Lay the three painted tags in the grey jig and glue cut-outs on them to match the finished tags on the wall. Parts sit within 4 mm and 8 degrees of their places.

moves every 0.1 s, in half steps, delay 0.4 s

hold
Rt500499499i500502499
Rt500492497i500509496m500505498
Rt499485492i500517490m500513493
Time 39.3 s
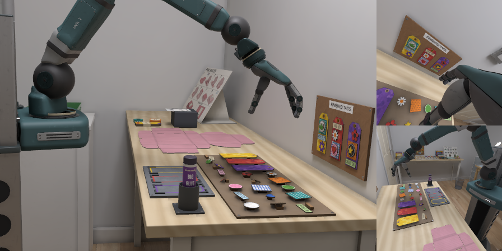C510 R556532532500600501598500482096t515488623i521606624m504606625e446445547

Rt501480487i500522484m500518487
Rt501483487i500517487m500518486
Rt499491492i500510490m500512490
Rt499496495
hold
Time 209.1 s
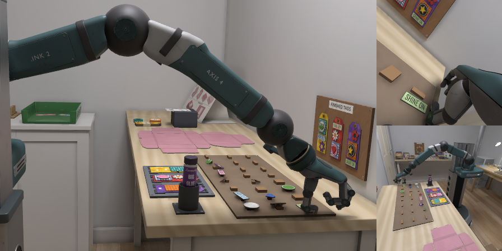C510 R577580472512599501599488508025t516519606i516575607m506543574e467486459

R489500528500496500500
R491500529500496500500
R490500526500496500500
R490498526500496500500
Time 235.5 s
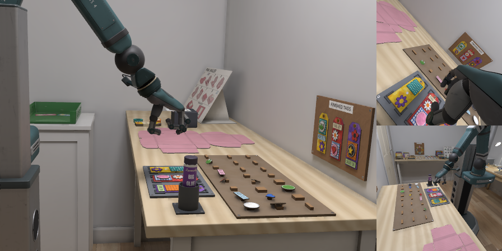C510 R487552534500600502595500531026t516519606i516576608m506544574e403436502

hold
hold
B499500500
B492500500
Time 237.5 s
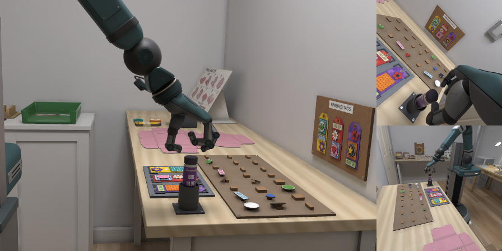C510 R501550476500600501597500525026t516519606i516576608m506544574e412436449

hold
hold
R503514499
R504528501
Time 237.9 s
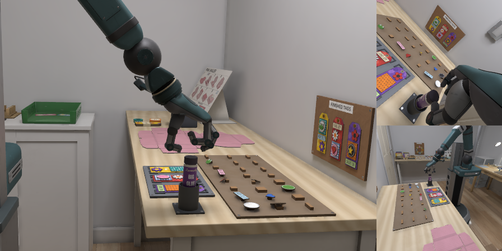C510 R501550476500600500597500525026t516519606i516576608m506544574e412436449

R502530501
R500522500
R500514500
R500510500
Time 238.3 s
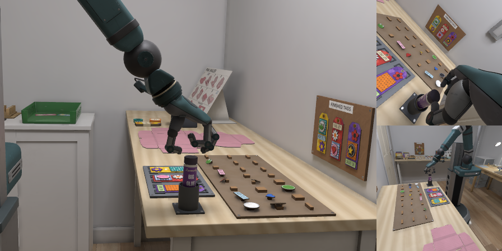C510 R501552476500600500597500525026t516519606i516576608m506544574e413436449

hold
hold
Rt501506500i501494500
Ri500498500
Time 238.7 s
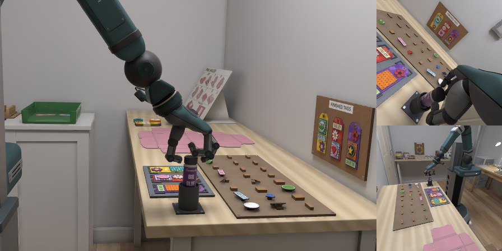C510 R501556476500600500597500525026t516519606i516576608m506544574e417437450

Rt500503499i500497499m500500499
Rt501507500i501495500m500500501
Ri501495500
Rt500501500i500496500m500500501
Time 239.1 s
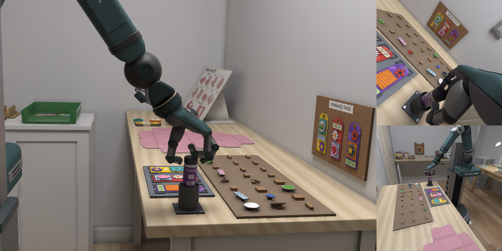C510 R501557476500600500597500525022t517521607i517573608m506544574e418438451

Rt500496500i500499500
Rt499499499i500496499m500500498
Rt500504498i501494497m500500497
Rt500508498i501491497m500500497
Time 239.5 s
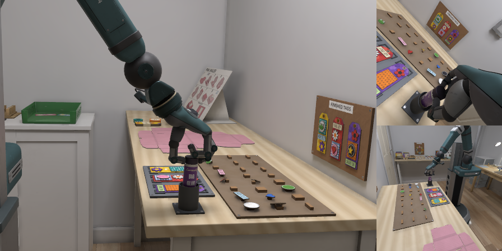C510 R501557476500600500597500525014t517527607i517569608m506544575e418438451

Rm500500497
Rt501509498i501492498m500500497
Rt501509497m500500497
Rm500500497
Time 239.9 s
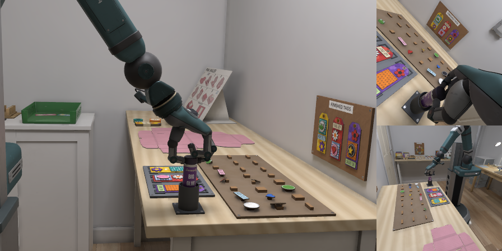C510 R501557476500600500597500525014t517526606i518566607m506544572e418438451

Ri501491497m500500497
R500498500
R500484500m500500497
R500464500
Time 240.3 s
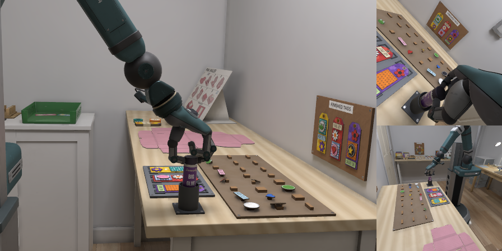C510 R501557476500600500597500525013t517526607i517566608m506544569e418438451

R500440500t501507497i502492497m500500497
R499428502m500501498
R496440518500496500500i501493497
R492462538500490500500
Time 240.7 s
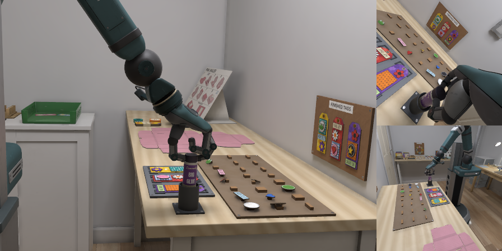C510 R501554476500600500597500525013t517526607i517566608m506544565e417437450

R489484564500484500500t500506498
R480502587500478500500
R478512599500476500500
R476518602500476500500
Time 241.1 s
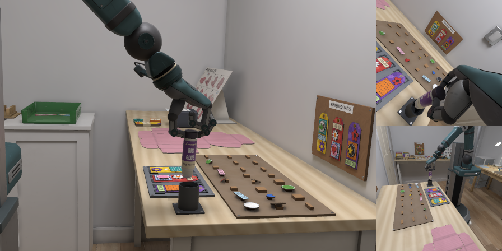C510 R500541479500600500596500527013t518527607i518566608m506545563e407434448

R476520602502478501500i501494497
R476522604502478501500t500505497
R476522604502478501500
R476522604502478501500
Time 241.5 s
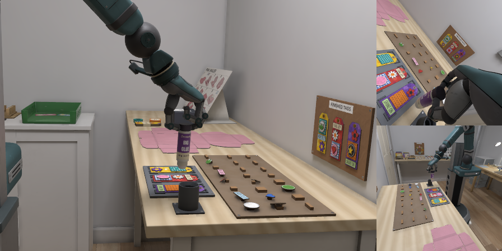C510 R497542497500600500591500542014t518527607i517566608m506545563e408435451

R476522604502480501500
R476522604502480501500t499506498i501492497
R475520600503482499500
R477518590503484499500
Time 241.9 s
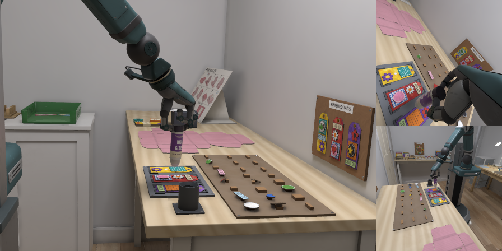C510 R492546518500600500582500557013t518527607i517566608m506545563e413437459

R480514569500488500500
R485512550500490500500
R492506527
R496500511
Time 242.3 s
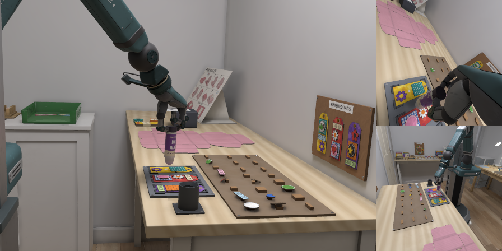C510 R487551539500600500573500568013t517527607i517566608m506545563e418442469

hold
hold
R502512501
R504524501
